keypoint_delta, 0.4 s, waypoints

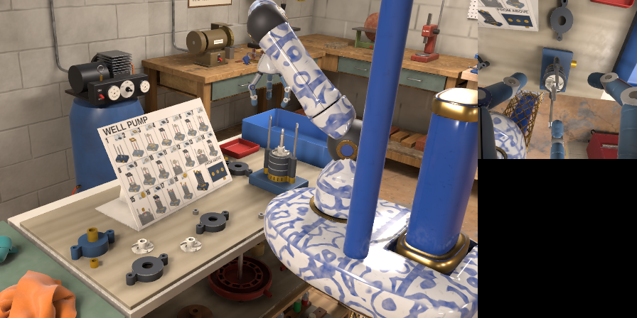R 115 435 1485, 1 100 0, 89 -1 46, 87, tips 0 -52 147, 45 26 147, -45 26 147. Base. Camera 737, 2 40 92, 100 -4 0

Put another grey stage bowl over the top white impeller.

R433542557483500554516501445t500500500i501500500m500500500 B500500500
